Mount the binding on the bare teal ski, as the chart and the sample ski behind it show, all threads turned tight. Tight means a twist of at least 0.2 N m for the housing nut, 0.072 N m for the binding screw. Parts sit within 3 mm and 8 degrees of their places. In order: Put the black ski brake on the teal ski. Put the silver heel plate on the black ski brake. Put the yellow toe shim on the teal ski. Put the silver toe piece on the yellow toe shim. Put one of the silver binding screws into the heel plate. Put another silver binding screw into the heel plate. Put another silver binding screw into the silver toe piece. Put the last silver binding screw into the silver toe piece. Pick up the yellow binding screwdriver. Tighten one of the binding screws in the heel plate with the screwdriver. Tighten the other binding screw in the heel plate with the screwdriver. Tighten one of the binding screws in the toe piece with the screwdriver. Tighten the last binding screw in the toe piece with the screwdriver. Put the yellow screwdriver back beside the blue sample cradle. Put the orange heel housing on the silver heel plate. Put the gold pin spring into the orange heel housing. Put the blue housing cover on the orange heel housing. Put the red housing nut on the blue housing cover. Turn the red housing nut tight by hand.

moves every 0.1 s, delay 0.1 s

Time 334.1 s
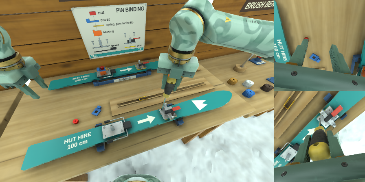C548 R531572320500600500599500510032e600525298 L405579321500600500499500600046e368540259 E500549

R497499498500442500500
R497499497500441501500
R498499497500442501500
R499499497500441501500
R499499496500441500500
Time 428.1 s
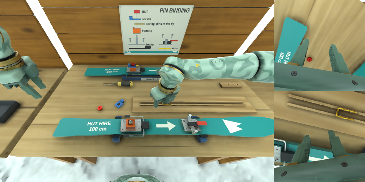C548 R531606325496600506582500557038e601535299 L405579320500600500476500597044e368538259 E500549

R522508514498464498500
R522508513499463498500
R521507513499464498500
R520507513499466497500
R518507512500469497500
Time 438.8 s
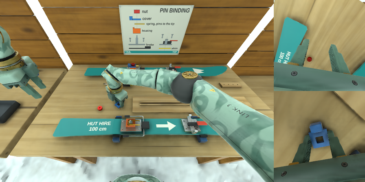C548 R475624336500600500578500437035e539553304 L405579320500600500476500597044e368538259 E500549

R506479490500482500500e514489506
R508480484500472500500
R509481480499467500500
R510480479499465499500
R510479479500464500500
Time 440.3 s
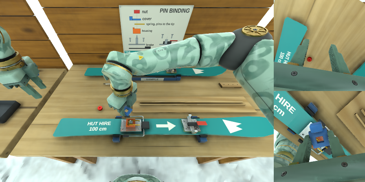C548 R490595306499600500539500592035e562526308 L405579321500600500476500597044e368538259 E500549

R508500483500470499500
R506505488500479499500
R503509492499489500500
R501506496499495500500
R501502499
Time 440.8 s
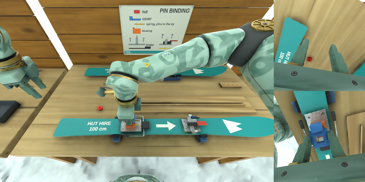C548 R493597299500600500500500600035e563526308 L405579321500600500476500597044e368538259 E500549

hold
hold
R500500500
R500502500500500501500
R500504500
R500505500
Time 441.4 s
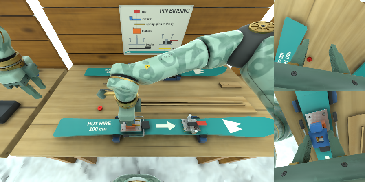C548 R494598299500600500499500600035e564526308 L405579321500600500476500597044e368538259 E500549

R500505500
R500505499
R500505499
R500506500e500507501
R500506500e501507501
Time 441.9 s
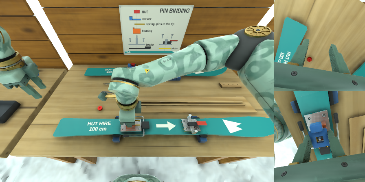C548 R493602299500600500499500600035e563529309 L405579321500600500476500597044e368538259 E500549

R500505500e501506501
R500504499e499502500
R500505499e499503500
R500506499
R500500500 L500500500
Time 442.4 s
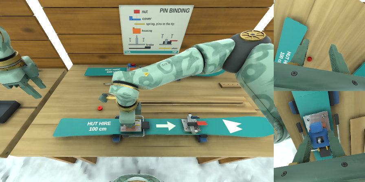C548 R493604300500600500499500600035e563530309 L405579321500600500476500597044e368538259 E500549

hold
R500499500
hold
hold
hold
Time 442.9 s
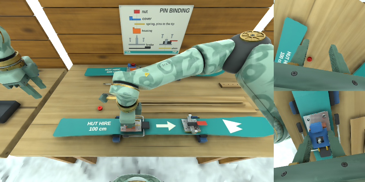C548 R494603299500600500499500600035e563530309 L405579321500600500476500597044e368538259 E500549

hold
R500499499501500501500
R500500499501500503500
R501500500
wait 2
R500500500
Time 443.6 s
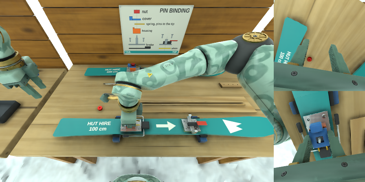C548 R494604299497600500499500600035e565531309 L405579321500600500476500597044e368538259 E500549

R499501500
hold
R499500499
hold
R500500498
R501500498
R501500500
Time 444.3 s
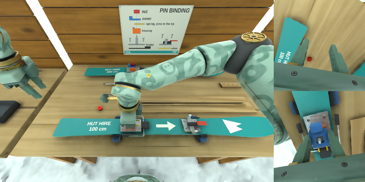C548 R493604299497600501499499600035e565531309 L405579320500600500476500597044e368538259 E500549

hold
R500502500
R500503500
R500502500
hold
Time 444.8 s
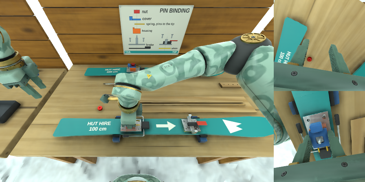C548 R494604299497600500499500600035e565531309 L405579321500600500476500597044e368538259 E500549

hold
R500500500500500500500
hold
hold
hold
R500500500500500500511
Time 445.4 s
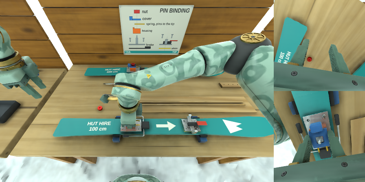C548 R494604299497600500499500600040e565531309 L405579321500600500476500597044e368538259 E500549

hold
hold
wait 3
R500489499 L510507501500493500494
R503478500 L521516503500486500500
R518474503 L531525505500479500500
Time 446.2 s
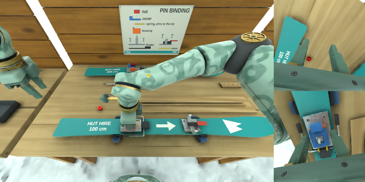C548 R494601299498600501499499600046e566528309 L408581321500600500469500595038e369539261 E500549

R535476506 L538530506501474500500
R549482508 L542532506501472500500
R556488510 L543533506500471500500
R559491511 L542534506500471500500
R560491511 L541534506501471500500
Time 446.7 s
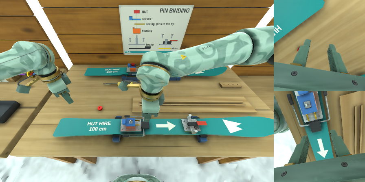C548 R517591304497600501499499600046e593521301 L429598324500600499426500568038e378546276 E500549

R560491511 L539531506501473500500
R561491510 L535528505501476499500
R561491510499501498500 L526520504501482499500
R560491511 L516513502500488500500
R560490511 L508506501500494500500
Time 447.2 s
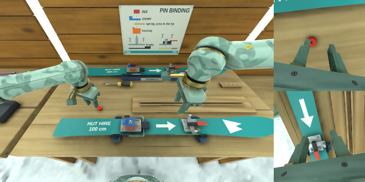C548 R550586310498600500499500600046e619520281 L447613327500600500405500531038e388552286 E500549

R560491511
R560491511 L500499500
R560491511500500498500
R558491511
R553492510
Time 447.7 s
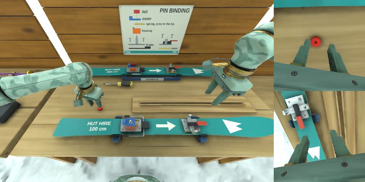C548 R582581317499600500499500600046e633523262 L448614328500600500404500527038e388552286 E500549

R540494507
R527496504
R514498502
hold
hold
